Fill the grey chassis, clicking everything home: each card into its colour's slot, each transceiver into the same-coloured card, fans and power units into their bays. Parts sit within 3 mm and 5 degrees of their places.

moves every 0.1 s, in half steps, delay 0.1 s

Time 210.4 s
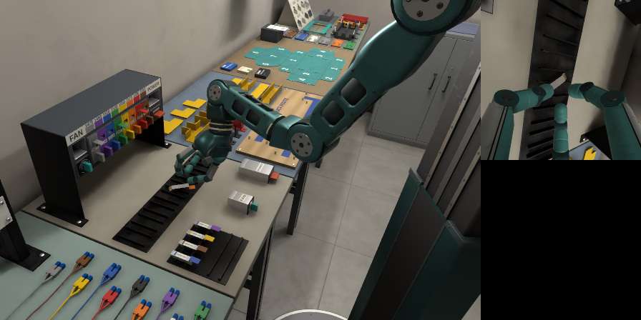C535 R476656448442582497437457564023t500480652i517510652m483510653e548602416

R499508503486516503500
R499502503492508503500
hold
hold
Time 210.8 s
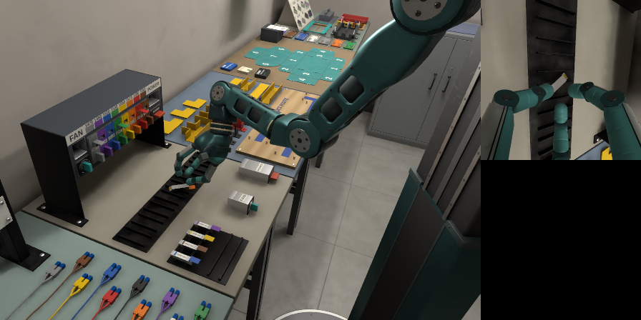C535 R476657449441581495444463574023t500480652i517510652m483510653e547601419

Ri503502500
Ri507504500
Ri507504500
Ri508504500
Ri508505500
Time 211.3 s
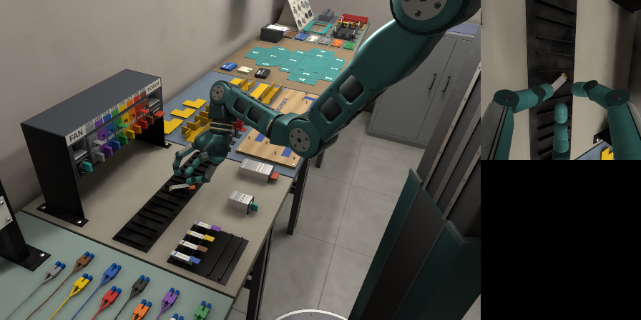C535 R476657449441581495443463574028t500480652i523513652m483510653e547601419

Ri509505500
Ri509505500
Ri509505500
Ri508504500
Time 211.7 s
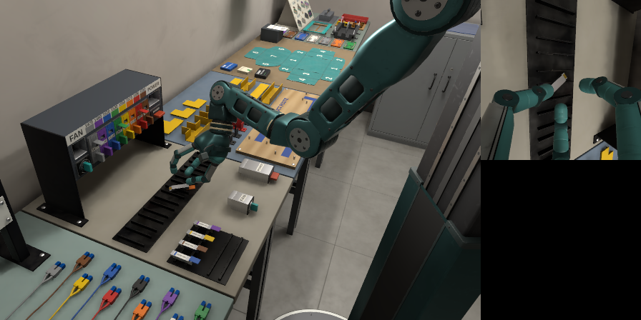C535 R476657449441581495443463574035t500480652i533519652m483510653e547601419

hold
hold
hold
R490510497497500492500
